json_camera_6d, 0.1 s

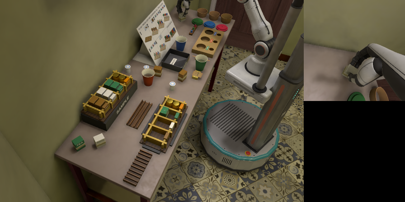R 254 -730 2157, -2 67 75, -56 -62 54, 31, tips 22 40 176, 34 91 178, 9 92 178, -14 58 92, -30 56 84. Base. Camera 1188, 1 -67 -75
{"arm": {"position": [0.254, -0.730, 2.157], "rotation": [-0.825, 0.412, -0.386, -0.564, -0.622, 0.543], "gripper": 0.031, "thumb": [0.022, 0.040, 0.176], "index": [0.034, 0.091, 0.178], "middle": [0.009, 0.092, 0.178], "ring": [-0.014, 0.058, 0.092], "little": [-0.030, 0.056, 0.084]}, "base": [0.000, 0.000, 0.000]}

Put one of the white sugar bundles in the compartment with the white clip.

{"arm": {"position": [0.254, -0.730, 2.157], "rotation": [-0.825, 0.412, -0.386, -0.564, -0.622, 0.543], "gripper": 0.028, "thumb": [0.022, 0.041, 0.176], "index": [0.034, 0.091, 0.178], "middle": [0.009, 0.091, 0.177], "ring": [-0.014, 0.058, 0.089], "little": [-0.030, 0.056, 0.082]}, "base": [0.000, 0.000, 0.000]}
